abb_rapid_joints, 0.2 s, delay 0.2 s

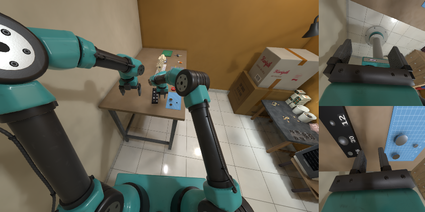R joints -23 63 71 -23 56 34, 735 16 63, 0 -1 -100, 6 -100 1, 33. L joints -16 22 111 -23 56 31, 550 206 257, 0 0 -100, 0 -100 0, 94. Camera 49 4 699, 67 3 -74, 5 -100 0
T_ROB_R: MoveAbsJ [-22.6,63.4,71.3,-22.8,56.0,34.1], vmax, fine, tool0;
T_ROB_R: g_MoveTo 32.9;
T_ROB_L: MoveAbsJ [-16.0,21.9,110.5,-23.5,55.8,30.7], vmax, fine, tool0;
T_ROB_L: g_MoveTo 94.0;

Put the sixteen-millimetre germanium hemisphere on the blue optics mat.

T_ROB_R: MoveAbsJ [-27.0,66.7,67.3,-21.5,57.8,37.9], vmax, fine, tool0;
T_ROB_R: g_MoveTo 26.9;
